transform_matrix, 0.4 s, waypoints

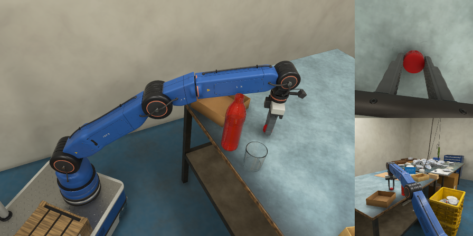R 586 -940 28, 0 0 -100, -99 -15 0, 38. Camera -344 -860 856, 69 25 -68, 36 -93 1
matrix: 0.151 -0.989 0.003 0.586 -0.989 -0.151 -0.001 -0.940 0.001 -0.003 -1.000 0.028; gripper: 0.038

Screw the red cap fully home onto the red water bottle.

matrix: 0.101 -0.992 0.075 0.571 -0.972 -0.115 -0.204 -0.918 0.211 -0.052 -0.976 0.176; gripper: 0.001
